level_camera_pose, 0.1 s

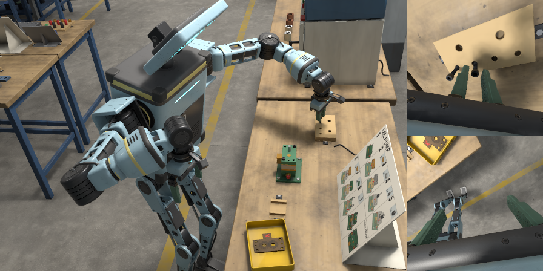R -148 875 943, 0 100 0, -52 0 -85, 110. L 409 1127 1608, 4 98 21, -70 18 -70, 23. Base. Camera 1196, -7 59 81, 99 11 0
R463719486500600500448500415110 L602782652504598521430518430023 B500500500

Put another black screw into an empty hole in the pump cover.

L602782652504598520430518430000
